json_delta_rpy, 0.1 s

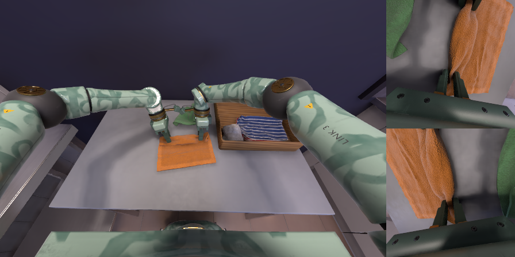R 509 -35 819, -31 0 -95, 95 9 -30, 15. L 495 117 819, -27 -23 -93, -95 -9 30, 15. Base. Head 0 52. Camera 152 0 1338, 62 0 -79, 0 -100 0

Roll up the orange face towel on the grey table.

{"right": {"position": {"x": -1.4, "y": 0.1, "z": 0.1}, "rotation": {"roll": 0.1, "pitch": 0.4, "yaw": 0.0}, "grip": 0.10}, "left": {"position": {"x": -1.2, "y": 0.2, "z": 0.1}, "rotation": {"roll": 0.0, "pitch": 0.6, "yaw": 0.0}, "grip": 0.10}}
